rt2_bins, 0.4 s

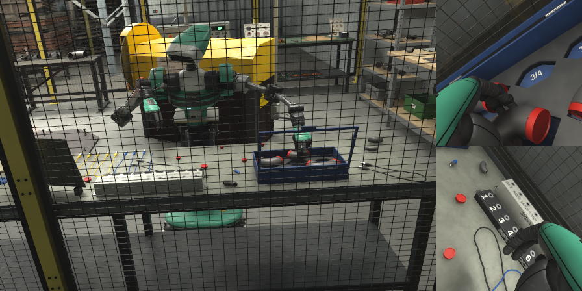R 462 -163 195, 0 1 -100, 90 44 1, 52, tips 15 13 124, 24 80 126, 6 80 125, -10 40 66, -21 39 60. L 629 525 65, 0 -1 -100, -99 -14 0, 33, tips 13 -27 123, 26 -74 126, 5 -75 127, -10 -43 56, -22 -42 51. Base. Camera 2193 182 809, -92 -2 -40, 0 100 -6

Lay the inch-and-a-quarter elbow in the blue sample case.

0 128 128 128 128 128 128 117 128 128 128 128 128 128 128 128 128 128 128 128 128 128 128 128 128 123 128 128 128 207 128 128 128 128 128 128 128 128 128 128 128 128 128 128 128 128 128 128
